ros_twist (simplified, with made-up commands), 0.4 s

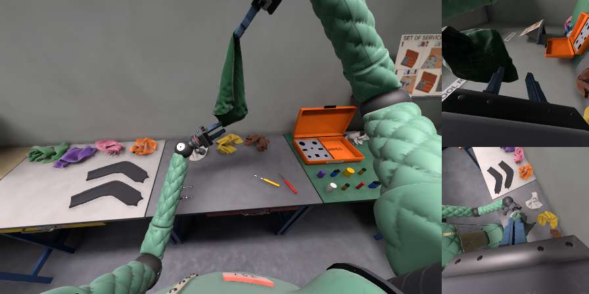R 685 -113 1520, 12 56 -82, 98 -22 0, 2. L 718 -63 1149, 28 -90 34, 23 -28 -93, 46. Base. Head -5 44. Camera 146 -10 1581, 71 -6 -70, -9 -100 0

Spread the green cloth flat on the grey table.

right_twist: {linear: {x: 0.000, y: 0.001, z: 0.000}, angular: {x: 0.00, y: 0.00, z: 0.00}}
right_gripper: {position: 0.004}
left_twist: {linear: {x: 0.008, y: -0.029, z: 0.016}, angular: {x: 0.00, y: 0.00, z: 0.00}}
left_gripper: {position: 0.046}
cmd_vel: {linear: {x: 0.000, y: 0.000}, angular: {z: 0.000}}
head: {pan: 0.00, tilt: 0.00}
